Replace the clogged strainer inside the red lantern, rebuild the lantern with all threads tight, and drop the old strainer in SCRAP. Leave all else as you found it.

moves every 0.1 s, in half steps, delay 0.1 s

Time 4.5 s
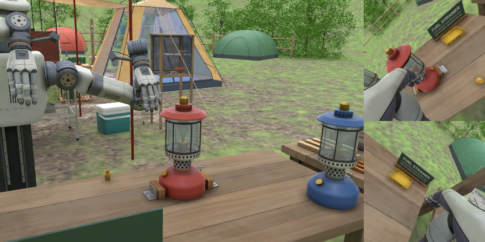C515 R392547500500600500544500410096t515488623i521606624m504606625r487607622l472604602e309507479 L467565559500600500456500590096t515512623i521394624m504394625r487393622l472396602e454574640

hold
R500496500 L500496500
R500484500e500484500 L500484500e500484500
R500468500e500466500 L500468500e500468500
R500452500e500454500 L500452500e500454500
R498444501e500450503 L498444501e503446498
R500446500e500452503 L500446500e504448499
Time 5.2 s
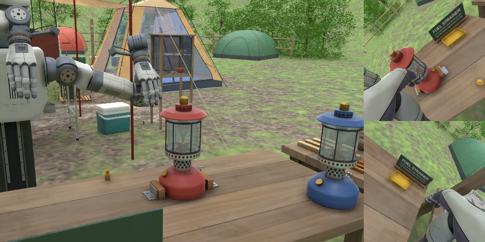C515 R392540500500600500544500410096t515488623i521606624m504606625r487607622l472604602e309499480 L467557559500600500456500590096t515512623i521394624m504394625r487393622l472396602e454565640

R500456500e500456500 L500454500e502456499
R500458500e500456500 L500458500e500458500
R500456500e500456500 L500458500e500456500
R500456500e500458500 L500458500e500456500
R500460500e500458500 L500458500e500458500
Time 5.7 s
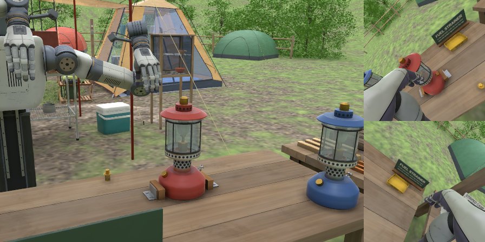C515 R392528500500600500544500410096t515488623i521606624m504606625r487607622l472604602e309487480 L467545559500600500456500590096t515512623i521394624m504394625r487393622l472396602e454554640

R500462500e502460499 L500460500e498460501
R500468500e500462497 L500468500e494466502
Re500476497 L500484500e494482502
R500496500
hold
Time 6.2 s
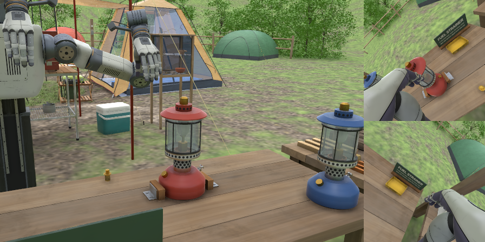C515 R392521500500600500544500410096t515488623i521606624m504606625r487607622l472604602e309480479 L467538560500600500456500590096t515512623i521394624m504394625r487393622l472396602e453547640

hold
hold
hold
B500501500
B500507500
B500517500
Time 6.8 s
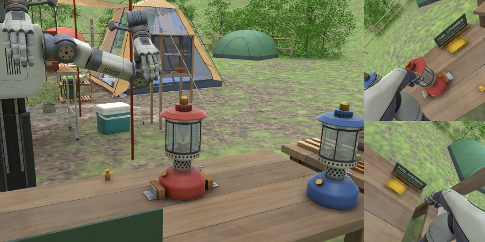C515 R392521500500600500544500410096t515488623i521606624m504606625r487607622l472604602e309480480 L467538560500600500456500590096t515512623i521394624m504394625r487393622l472396602e454547640

B499528500
B499538500
B499546500
B499554500
B499560500
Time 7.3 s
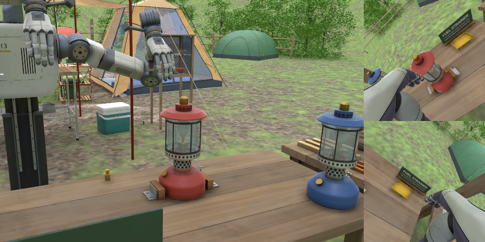C515 R408521508500600500544500410096t515488623i521606624m504606625r487607622l472604602e329480489 L483538568500600500456500590096t515512623i521394624m504394625r487393622l472396602e473547650

B499564500
B499566500
B499568500
B498569500
B498566500
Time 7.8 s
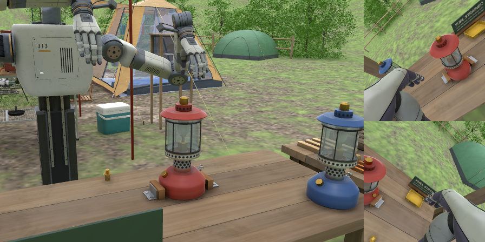C515 R437521523500600500544500410096t515488623i521606624m504606625r487607622l472604602e354480502 L512538582500600500456500590096t515512623i521394624m504394625r487393622l472396602e499547663

B499563500
B499558500
B499553500
B499545500
B499537500
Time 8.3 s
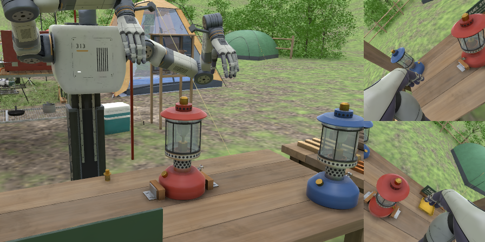C515 R467521538500600500544500410096t515488623i521606624m504606625r487607622l472604602e384480518 L542538598500600500456500590096t515512623i521394624m504394625r487393622l472396602e528547678

B500528500
B500518500
hold
hold
hold
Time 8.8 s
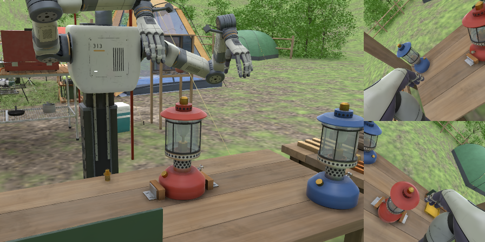C515 R479521544500600500544500410096t515488623i521606624m504606625r487607622l472604602e395480523 L554538604500600500456500590096t515512623i521394624m504394625r487393622l472396602e540547684

hold
hold
hold
hold
hold
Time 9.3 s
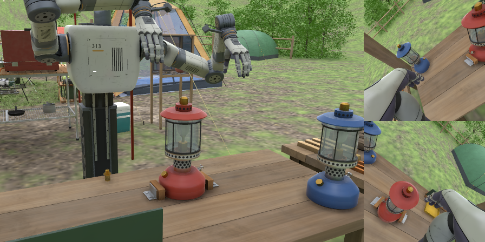C515 R478521544500600500544500410096t515488623i521606624m504606625r487607622l472604602e395480523 L553538603500600500456500590096t515512623i521394624m504394625r487393622l472396602e540547684

hold
hold
hold
hold
Lr500501500
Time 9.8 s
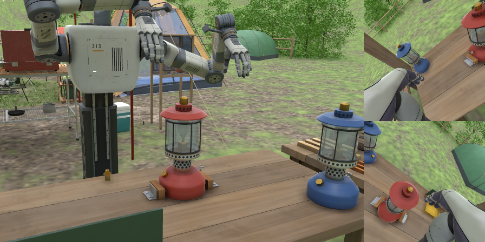C515 R478521544500600500544500410096t515488623i521606624m504606625r487607622l472604602e395480523 L553538603500600500456500590096t515512623i521394624m504394625r487393622l472396602e540547684

Li501500500m501500500r500518501l500505503
Li502500500r501547490l503533506
Li502500500m502500500r502561461l507560489
Lr502542450l507555459
Lr501515460l502526455
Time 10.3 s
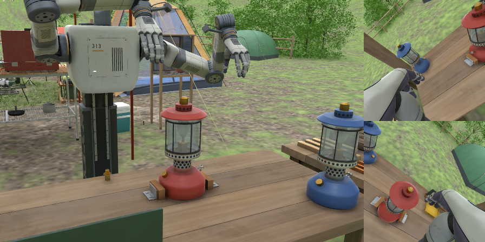C515 R478521544500600500544500410096t515488623i521606624m504606625r487607622l472604602e395480523 L553538603500600500456500590096t515512623i523395624m506394625r489454595l477448600e540547684

Lr501502482l501504472
Ll500500493
Lr500500498l501500498
Rt500497499i500504498m500501499 Ll501500498
Rt500490495i500512494m500508496r500504498l500502499 Lr500500499
Rt498483490i500519488m500514491r500512493l499507495
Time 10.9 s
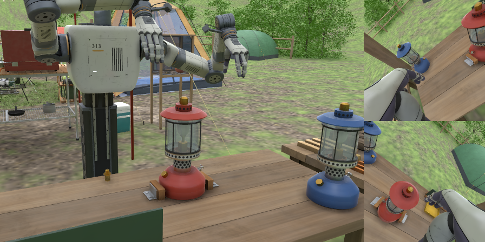C515 R478521544500600500544500410096t515486622i521607624m504607625r487607622l472604602e395480523 L553538603500600500456500590096t515512623i523394624m506394625r490460567l479461561e540547684

Rt500481486i500520486m500515489r500515490l499511491 Ll500499499
Rt500486488i500514487m500515488r500515489l498517484
Rt499493493m500511491
Rt499497497r500509493
Rt501499499l499506494
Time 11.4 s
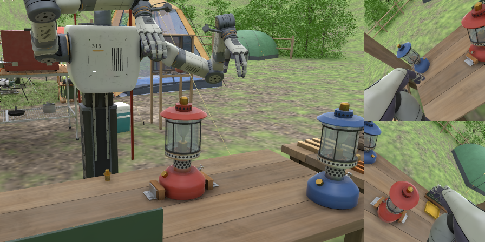C515 R478521544500600500544500410096t514464607i521629607m504629609r487626608l471621589e395480523 L553538603500600500456500590096t515512623i523394624m506394625r490460566l479461560e540547684

R499502498t502503503i500495504m500496504r500494505l501494506 Lt500496501i500506501m500505500
R487512485500496500500t501511509i500488510m500488510r500487510l502489511 Lt500488501i500515501m500512500
R473524465500494500500t500512509i500489509r500487510l502491509 Lt500488501i500514501m500512500
R452540441500490500500t500510507i500488509m500488509r500487508l501489508 Lt500487500i501511500m500512500
R439552426500486500500t500506504i500488508m500488508r500487507l500489507 Lt500488500i501511500m500512500
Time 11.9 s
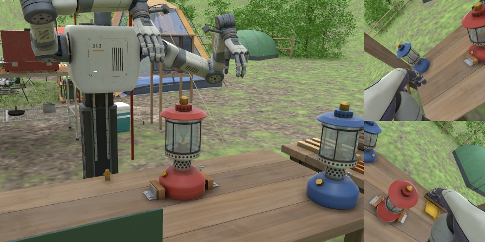C515 R476523541500600500545500411096t515473614i521620615m504620616r487619615l472613596e392482521 L553538604500600500456500590080t515502624i523408626m506405625r490460566l479461560e540547684

R428560414500482500500t500504502i500487507m500488506r500488504l500491506 Lt500487500i500510500m500512500
R424564409500482500500t500504502i500485505m500487504r500489502l500492505 Lt500498500i499500500m500504500
R424564409500482500500t500505503i500487503m500488502r500487501 Lt500487499i499505499m500505499r500500499l500500499
R426566408500482500500t500508505i500490501m500487501r500487500l500494503 Lt500498500i500504500m500504500r500499500l500501500
R428564411500484500500t500507504i500488500m500488500r500488500l500490504 Lt500496500m500505500
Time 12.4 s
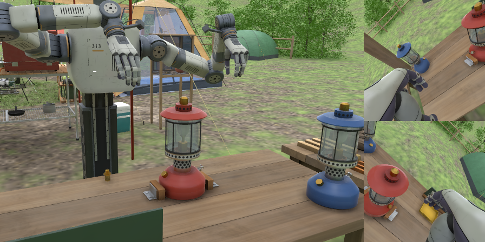C515 R457539517500600500559500419096t515483621i521597626m504599626r487596622l472598605e359500512 L553538603500600500456500590050t515484624i523420625m506419625r490460566l479461559e540547684

R432560416500484500500t500512503i500489500m500489500r500488500l500490503 Lt501485498i500508499m500508499r500500499l500500499
R442550431500486500500t500512502i500489500m500488500r500488500l501490502 Lt500499500i500501500m500501500r500501500l500499500
R456538446500490500500t500510501i500488500m500488500r500488500l500487500
R476522470t500511500i500488500m500488500r500488500l500488500 Lt499508501r500500501
R492506489t500511500i500488500m500487500r500488500l500489500 Ll501500500
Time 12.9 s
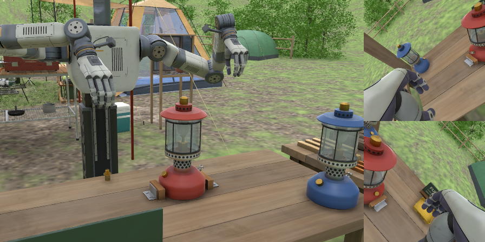C515 R442552499500600500568500427065t515499625i521578626m504579626r488576622l472579609e341510515 L553538603500600500456500590043t515482624i523424626m506423625r490460566l478461560e540547684

Rt500510500i500487500m500487500r500489500l500488500
Rt500511500i500494500m500494500r500495500l500495500
Rt500511500i500494500m500494500r500497500l500495500
Rt500512500
Rt500513500
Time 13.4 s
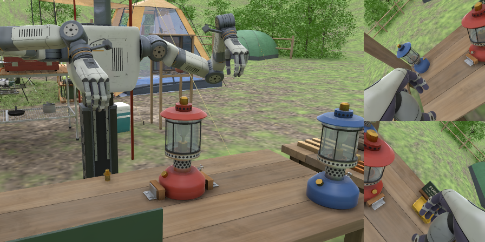C515 R442552499500600500568500427036t515515625i521565626m504566626r488564622l472568609e341510515 L553538603500600500456500590046t515484625i523423626m506423625r490460566l479461559e540547684

Rt500505499i500497499m500498499
Rt500504500i500500499m500500499
Rt500509498i500497499m500498499
Rt502522494i500491497m500495498 L499502496
Rt500502500i500501500m500501500 L500504490498504504500
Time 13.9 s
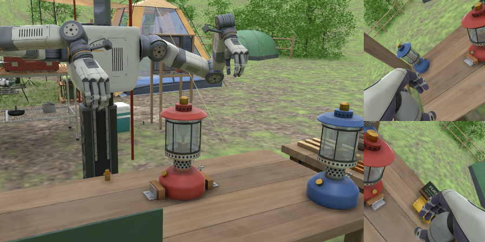C515 R442552499500600500568500427015t515531624i521560624m504562625r488564622l472566609e341510515 L553538603500600500456500590046t515484625i523423626m506423625r490460566l479461559e540547684

Rt499495502 L501506484497508507500e503508488
Ri500506502 L500506480496510508500e504512482
L501508474496512508500e506512478
L499510468495514511500e507512475
L498510462494518512500e508512470
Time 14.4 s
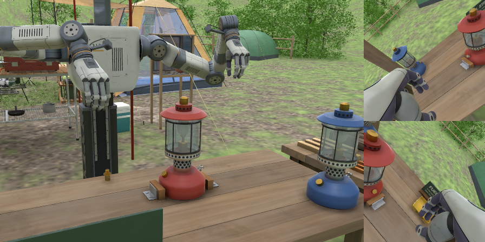C515 R442552499500600500568500427017t515531624i521563625m504563625r488564622l472566609e341510515 L553540598494600498463500593046t515484625i523423626m506423625r490460566l479461559e541549680

L497508455492520513500e510512466
R500502500 L495508449491522514500e512512462
L493508443491524514500e513512456
L491506440489526513500e513510453
L489504434489526513500e514506448
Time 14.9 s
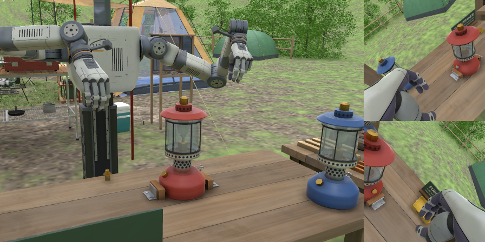C515 R442552499500600500568500427018t515531624i521563625m504563625r488564622l472566609e341510515 L551542586482598493482503598046t515484625i523423626m506423625r490460566l479461559e544552670

L486502429489528513500e515502445
L486498426488528511500
L482498424488528511500
L476504419489532508500
L464514415491538504500e505508418
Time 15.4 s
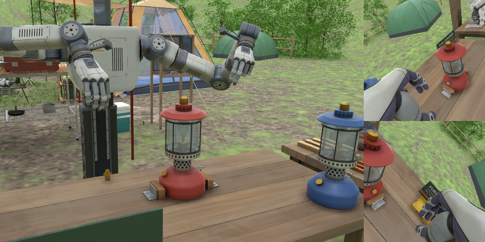C515 R442552499500600500568500427018t515531624i521563625m504563625r488564622l472566609e341510515 L547542568470595491506511599046t515484625i523423626m506423625r490460566l479461559e548551654

L451518407491542501500e502506407
L439512406492546499500e497502401
L432504406491548494500e496492395
L427498409490546490500e492480397
L426494415491544487500e491468403
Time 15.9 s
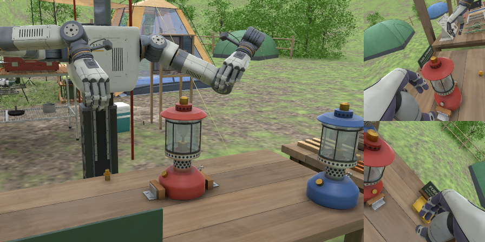C515 R442552499500600500568500427018t515531624i521563625m504563625r488564622l472566609e341510515 L533544545468595496543518588046t515484625i523423626m506423625r490460566l479461559e548550628

L427488422492544486500e488462408
L428484431493540483500e486456412
L430482437494538482500e483452418
L436482445496534481500e482448427
L444482454496530481500e480450435
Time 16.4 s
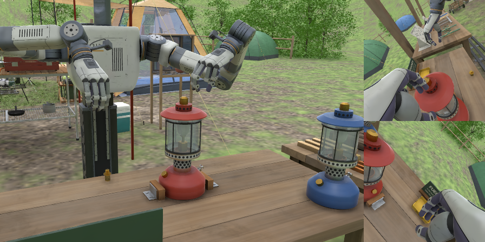C515 R442552499500600500568500427018t515531624i521563625m504563625r488564622l472566609e341510515 L516541526481598501574513566046t515484625i523423626m506423625r490460566l479461559e544539607

L452482461496526481500e480452445
L459484468496522484500e483456456
L467486475497520485500e483462463
L474490482497514490500e488472477
L481492487499510491500e491478484
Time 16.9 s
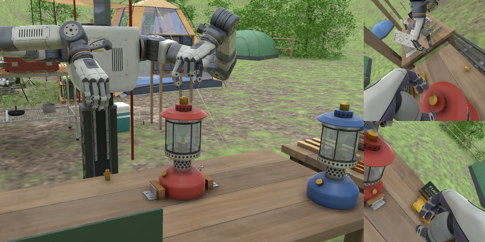C515 R442552499500600500568500427018t515531624i521563625m504563625r488564622l472566609e341510515 L506537518497600501587503549046t515484625i523423626m506423625r490460566l479461559e539528596

L490494493498506494500
hold
hold
hold
L501514502
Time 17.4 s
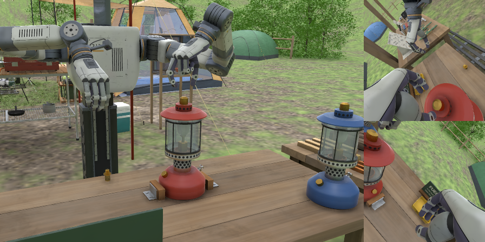C515 R442552499500600500568500427018t515531624i521563625m504563625r488564622l472566609e341510515 L504536516500600500589500545046t515484625i523423626m506423625r490460566l479461559e539526594

L501526502
L500522500
L502508499
hold
hold
